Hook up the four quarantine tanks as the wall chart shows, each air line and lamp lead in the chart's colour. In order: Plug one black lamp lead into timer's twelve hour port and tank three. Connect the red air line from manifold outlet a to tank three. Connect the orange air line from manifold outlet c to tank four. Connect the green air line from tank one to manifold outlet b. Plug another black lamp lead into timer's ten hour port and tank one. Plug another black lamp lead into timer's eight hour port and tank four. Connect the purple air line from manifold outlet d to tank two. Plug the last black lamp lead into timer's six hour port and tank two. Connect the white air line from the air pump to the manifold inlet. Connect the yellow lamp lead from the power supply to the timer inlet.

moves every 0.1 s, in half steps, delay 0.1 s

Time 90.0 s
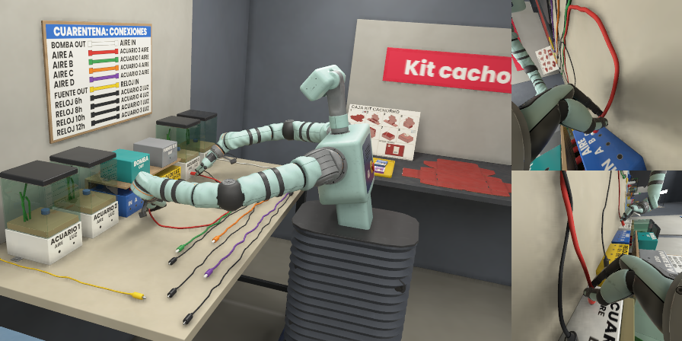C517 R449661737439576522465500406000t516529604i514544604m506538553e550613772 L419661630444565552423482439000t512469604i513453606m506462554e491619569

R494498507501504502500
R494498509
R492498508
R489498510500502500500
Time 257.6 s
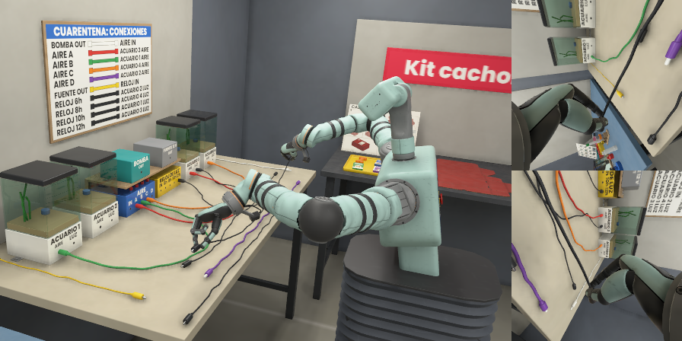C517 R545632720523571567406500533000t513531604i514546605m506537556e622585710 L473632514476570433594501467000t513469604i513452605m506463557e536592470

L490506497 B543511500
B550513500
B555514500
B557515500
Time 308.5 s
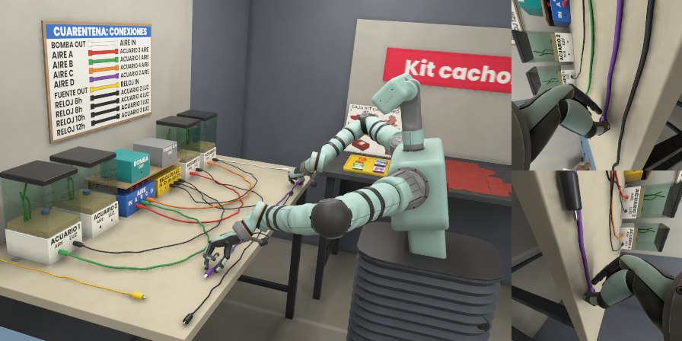C517 R558665739521575563405500532008t512525604i513553606m505536562e627593737 L481665543471574440590500457007t513475604i513447606m506464562e552604501

R502500499t501513496i502488496m500500497 Lt500499500i500502500m499499500
Rt502512496i502488496 Lt501497499i501504499m500500499
Rm500500497 Lt501496499i501504499m500500497
Rt501508498m500500497 Lt500497499m500500497
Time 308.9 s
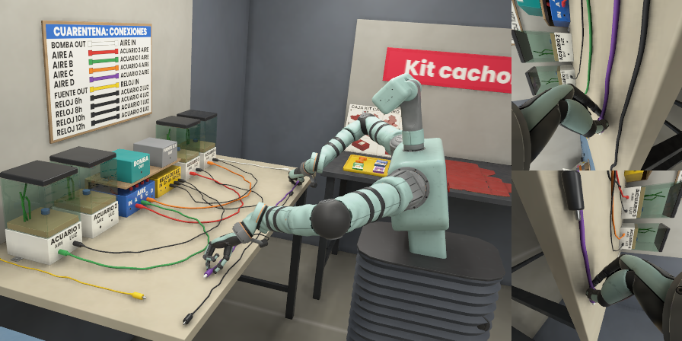C517 R558666739521575563405499532000t513531603i514548604m505536559e627593737 L481666543471574440590500457001t513471603i514452604m505463561e552604501

L502498499t500498500m500500497
Rm500500497 Lt500497500i500504499m500500497
Rt501509497i502490497 Lt500496499i500505499
R502500501m500500498 Lt501494498i501507498m500500497
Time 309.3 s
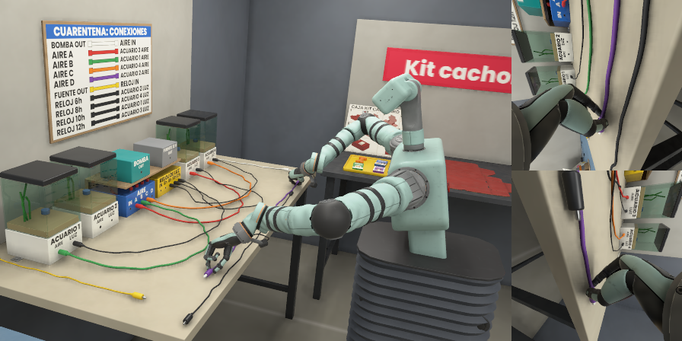C517 R558666739521575563405499532000t513532603i514548604m505537556e627594737 L481666543471574440590500457000t513470603i514453604m505463557e552604501

Rm500500498 Lt501492497i502508497
Lt501491497i502510496m500500498
R502500501t501510497i502490496m500501498 L502496501t501490497m500500498
R502492499 L502490501m500499498
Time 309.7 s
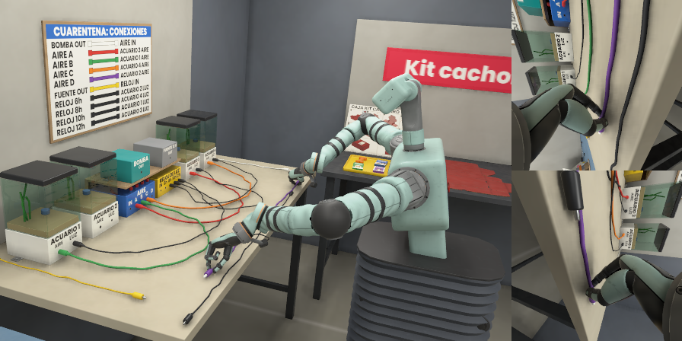C517 R558665739521575563405499532000t513532603i514547604m505537554e627593737 L481665543471574440590500457000t513470603i514453604m506463555e552604501

R502480499 L503478503t501493498i501508498
R501460496501500498500t500508498i500491497 L505456503499498502500t500497499i500504499
R500442494502500499500t500504499i500495499 L507438504498496501500t500498499i500503499
R500424492504500499500t500503499i500496499m500500501e507466498 L511422505498494501500t500496499i500504499m500500501
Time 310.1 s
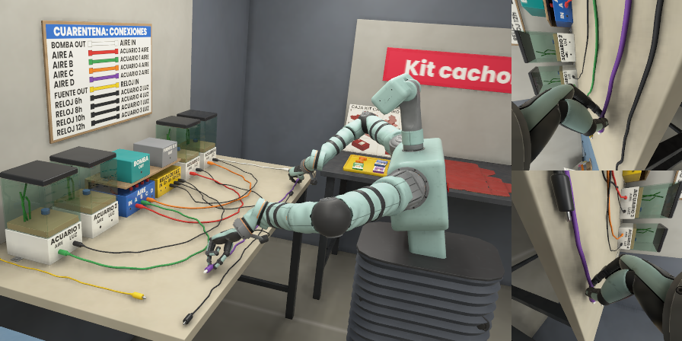C517 R558660738522574563405500532000t513532604i514548605m505538553e628590737 L481659544471574439591500458000t513470604i514453605m506462553e553601500

R498414491504502499500e503462495 L515410504496490501500
R498416491504502499500t500505498i500494498 L518414503496490501500t500494499i501505499
R500424494t500505499i500495499 L520422501496492501500t500493498i501507498
R499438496502502499500m500500501 L525440498496494501500t501491498i502508497
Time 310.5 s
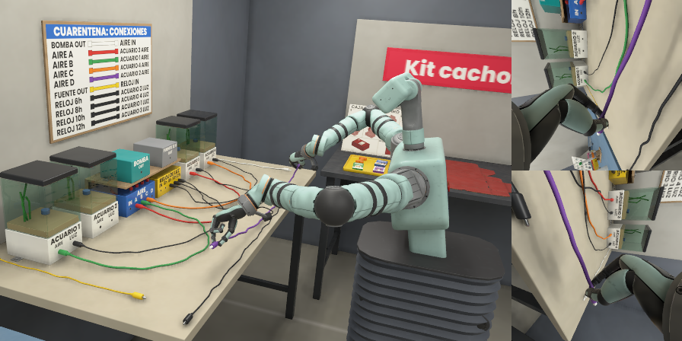C517 R557642736522572565405500532000t513531604i514548605m505538554e631583736 L485641544474572436593500463000t513471604i514454605m506462554e554594500

R499450496502502499500 L524454496498494501500t501489497i502510496m500500499
R501466496502500499500i501494498 L518470494t501488496i502511495
R501478498t501506498 L513482497t500490496i501510496
L507490498t500494498i500506498
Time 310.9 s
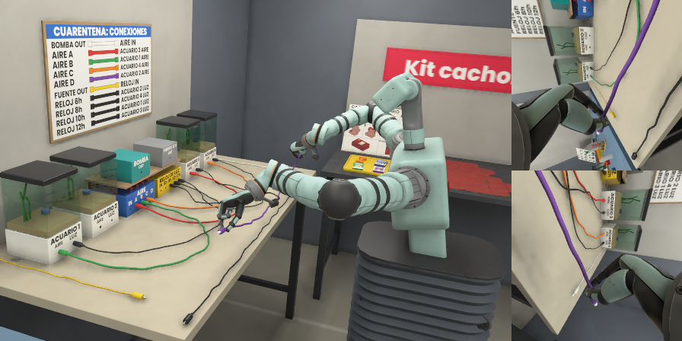C517 R557633736523571566405500533000t513530604i513547605m505538554e631580735 L489633544476571434594500466000t513469604i514454605m506462553e555590499

L502496499498498499500t500496499i500505499
L502498499t500495499m500500501
hold
hold
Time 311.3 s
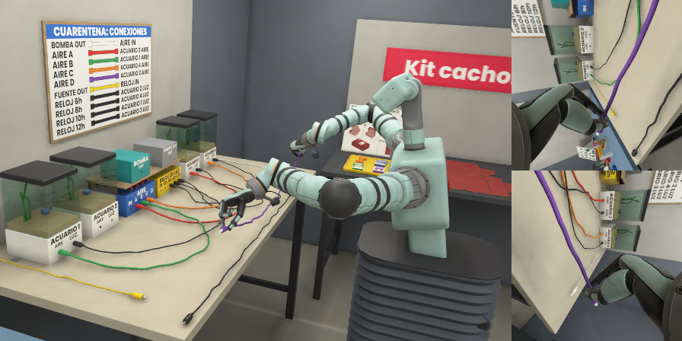C517 R557633736523571566406500533000t513531604i514547605m505538554e631580735 L489632543477571433594500467000t513471604i514454605m506462553e555590499

hold
hold
hold
L502496501 B502502500
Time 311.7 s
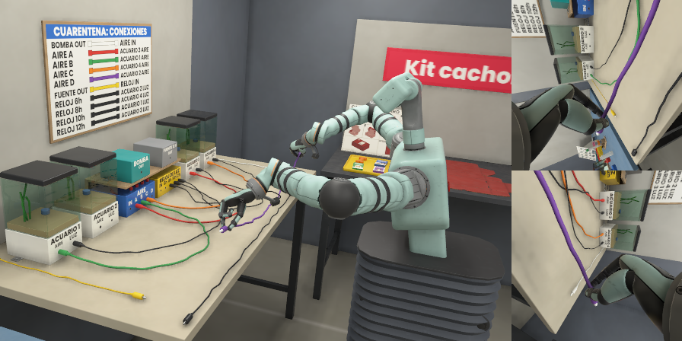C517 R557632736523571566406500533000t513531604i514547605m505538554e631580735 L489632543477571433594500467000t513471604i514454605m506462554e555590499

B509507500
R501496498 B518514500
B526522500
B534528500
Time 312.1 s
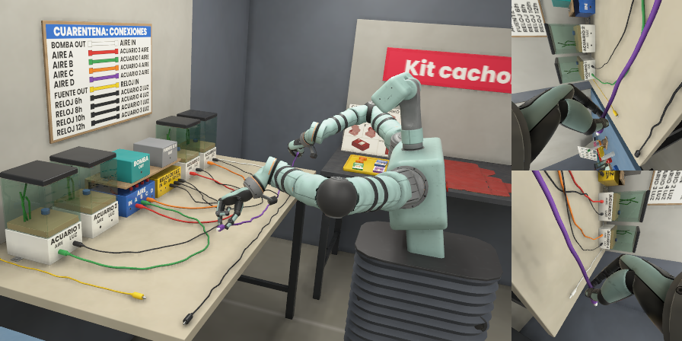C517 R551632734523571566406500533000t513531604i514547605m505538554e622580732 L484631542476570433594500467000t513471604i514454605m506462554e546591496

L496502493502500501500 B541533499
B546537499
B548540500
L502498499 B549540500
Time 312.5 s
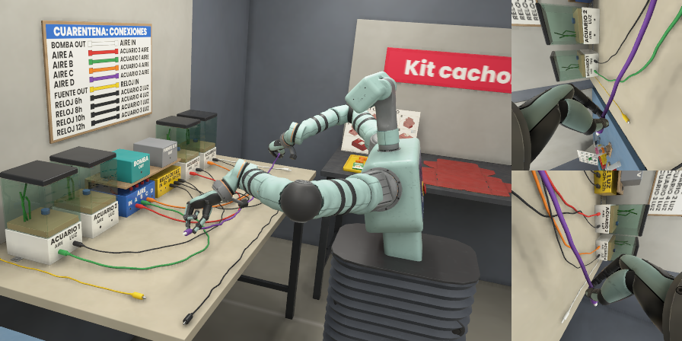C517 R528632726523571566406500533000t513531604i514547605m505538554e599580723 L460632533476571433594500467000t513471604i514454605m506462554e522591487

B548539500
B545537500
B541533500
B535528500
